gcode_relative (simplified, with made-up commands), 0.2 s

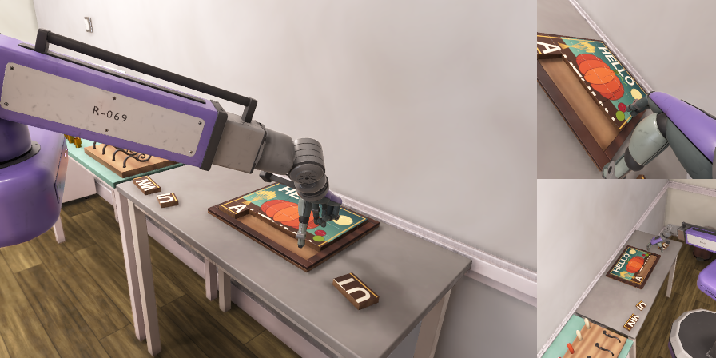R 619 19 809, -3 -1 -100, 78 62 -3, 93, tips 15 -7 122, 24 100 120, 7 101 123, -9 31 78, -18 32 70. Base. Camera 230 -632 1258, 36 84 -40, 92 -39 2

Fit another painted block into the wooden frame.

G91 G1 X10.6 Y-45.0 Z-2.3 A0.2 B-0.4 C18.4 S92.7
